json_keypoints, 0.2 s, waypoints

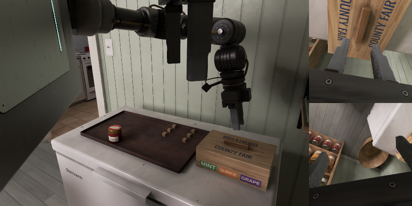R 316 -16 418, 0 0 -100, 0 100 0, 110. L 576 275 162, 16 -14 -98, 68 74 0, 36. Camera 250 -279 459, 9 93 -34, 99 -11 -4
{"right": {"points": [316.5, -16.3, 538.2, 316.4, -81.3, 418.2, 316.5, 48.7, 418.2]}, "left": {"points": [556.8, 292.1, 279.8, 594.5, 295.9, 162.5, 556.6, 254.4, 162.5]}}

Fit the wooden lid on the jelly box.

{"right": {"points": [316.5, -16.3, 538.1, 316.3, -81.3, 418.1, 316.7, 48.7, 418.1]}, "left": {"points": [557.8, 291.9, 294.7, 595.0, 295.9, 177.3, 557.1, 254.4, 177.3]}}
